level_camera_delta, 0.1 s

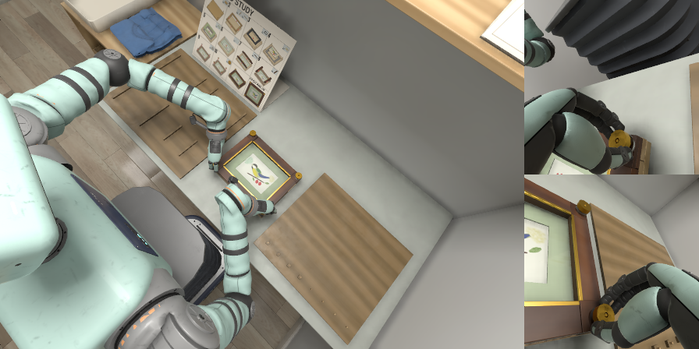R 70 815 178, 0 100 0, 100 0 2, 17, tips 12 25 104, 20 55 105, 4 55 105. L -97 815 344, -1 100 0, -2 0 100, 17, tips 13 -24 104, 20 -53 105, 5 -54 105. Base. Camera 871, 8 93 35, 100 -8 0

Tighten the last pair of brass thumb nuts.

R501499499500500500485t503516495i500493498m501493498 L501499500500500500485t499484495i498508498m500509497 B500500500
